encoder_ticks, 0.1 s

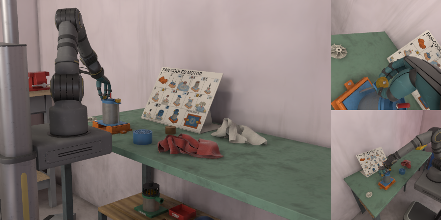R joints -58 23 -12 103 -34 28 62, 432 334 150, -1 0 -100, 98 22 -1, 16, tips 9 24 104, 21 52 105, 6 54 105. Torso joints 592. Base. Camera -620 -1223 463, 67 72 -20, 73 -68 1
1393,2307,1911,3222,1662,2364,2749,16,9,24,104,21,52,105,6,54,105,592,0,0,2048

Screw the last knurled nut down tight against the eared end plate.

1299,2359,1841,3156,1643,2510,2978,1,17,51,92,18,37,99,5,40,98,592,0,0,2048
